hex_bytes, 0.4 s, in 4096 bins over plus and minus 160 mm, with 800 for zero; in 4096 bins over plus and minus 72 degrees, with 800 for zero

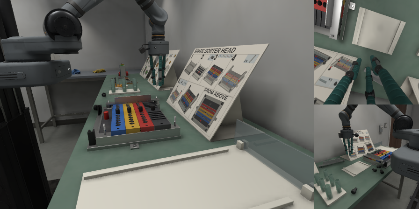R 6 145 847, 0 100 -1, -96 0 29, 34. Base. Camera 248, -1 30 96, 100 2 0

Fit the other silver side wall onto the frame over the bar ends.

39770883A8067F9AE4BB7800800800
